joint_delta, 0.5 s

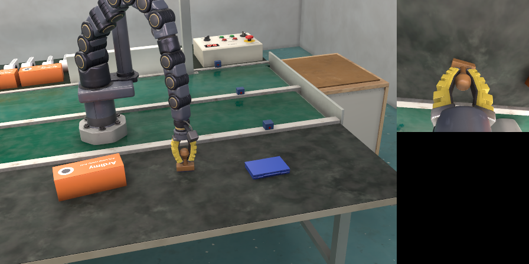R joints -36 17 -3 28 4 5 34, 316 231 45, 7 0 -100, 4 -100 0, 12. Camera 1419 74 687, -88 16 -45, 20 98 -5

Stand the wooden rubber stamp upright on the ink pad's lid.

R499486501502500511498488
